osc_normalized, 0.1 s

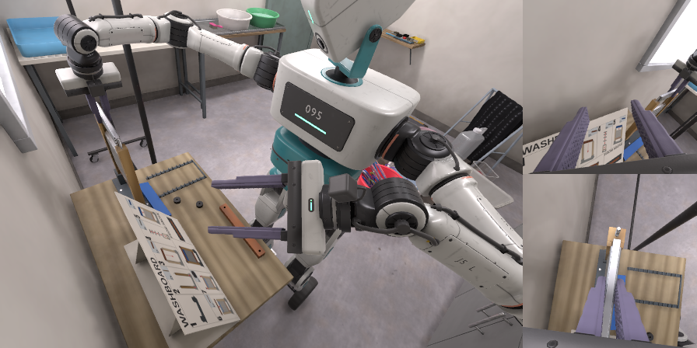R 485 -495 362, -2 -28 -96, -100 9 0, 13. L 479 67 499, 52 -77 -38, -56 -64 52, 62. Base. Camera 632 261 832, -55 -44 -71, -71 69 13

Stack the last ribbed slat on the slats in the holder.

[-0.002, -0.006, -0.010, 0.000, 0.000, 0.000, 0.99, 0.000, 0.000, 0.000, 0.000, 0.000, 0.000, 0.03, 0.000, 0.000, 0.000]
